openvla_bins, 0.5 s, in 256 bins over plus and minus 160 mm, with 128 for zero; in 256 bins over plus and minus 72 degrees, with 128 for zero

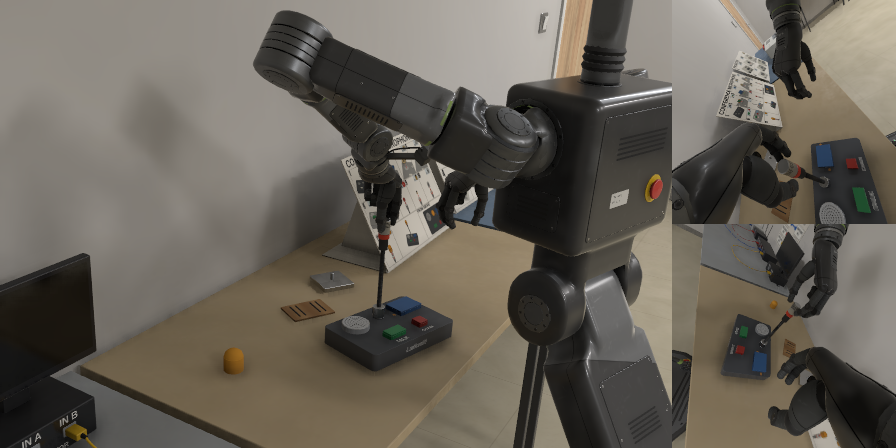R 271 -7 1686, -5 93 36, -96 6 -29, 40, tips 15 19 124, 24 74 125, 6 74 126, -10 40 66, -21 39 59. L 98 -4 1569, -5 94 35, -36 31 -88, 32, tips 15 -23 125, 23 -71 126, 6 -70 125, -10 -40 66, -22 -39 59. Base. Camera 799, 5 -93 -35

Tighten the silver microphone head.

128 128 128 128 128 128 108 128 128 128 128 128 128 128 128 128 128 128 128 128 128 128 129 129 128 130 79 109 86 128 128 128 128 128 128 128 128 128 128 128 128 128 128 128 128 128 128
